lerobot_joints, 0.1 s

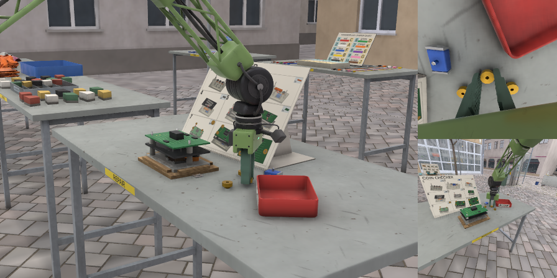R joints 9 49 89 0 42 -140, 943 -144 855, 0 0 -100, -76 -65 0, 25. Torso joints 603. Base. Camera 264 -1069 1245, 51 83 -24, 85 -52 0
{"j1.pos": 9.3, "j2.pos": 48.7, "j3.pos": 88.8, "j4.pos": 0.0, "j5.pos": 42.4, "j6.pos": -140.0, "grip.pos": 24, "t1.pos": 602.9, "forward.pos": 0.0, "left.pos": 0.0, "turn_left.pos": 0.0}

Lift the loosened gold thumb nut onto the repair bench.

{"j1.pos": 9.3, "j2.pos": 48.8, "j3.pos": 88.8, "j4.pos": 0.0, "j5.pos": 42.3, "j6.pos": -139.9, "grip.pos": 13, "t1.pos": 602.8, "forward.pos": 0.0, "left.pos": 0.0, "turn_left.pos": 0.0}
